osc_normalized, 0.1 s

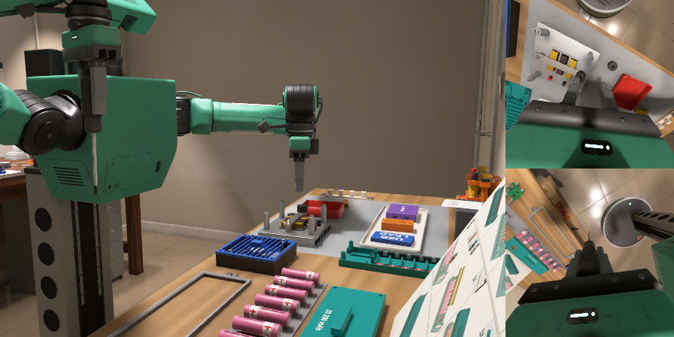R 333 -327 304, -1 0 -100, -95 32 1, 29. L 521 139 107, -1 0 -100, -31 95 0, 39. Base. Camera 877 -852 309, -43 89 -15, 90 44 -1

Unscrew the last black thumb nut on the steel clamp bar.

[0.000, 0.000, 0.000, 0.000, 0.000, 0.000, 1.00, 0.016, -0.021, -0.003, 0.006, -0.002, -0.238, 0.30, 0.000, 0.000, 0.000]
